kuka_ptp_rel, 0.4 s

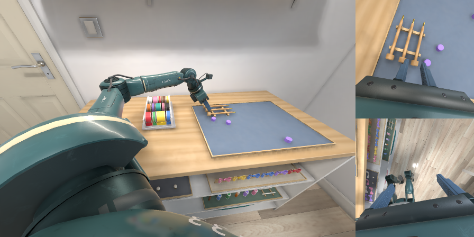R joints -15 135 42 94 -44 102 -148, 379 -295 1107, 0 0 -100, 0 -100 0, 110. L joints 83 68 -81 86 -82 59 163, 576 376 852, 49 -31 -82, -53 -85 1, 31. Torso joints 246. Base. Head 49 37. Camera 87 65 1188, 53 60 -60, 75 -66 0

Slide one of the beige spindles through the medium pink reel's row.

L: PTP_REL {A1 -2.60, A2 -0.82, A3 -0.03, A4 -1.30, A5 1.62, A6 -2.37, A7 -4.19}
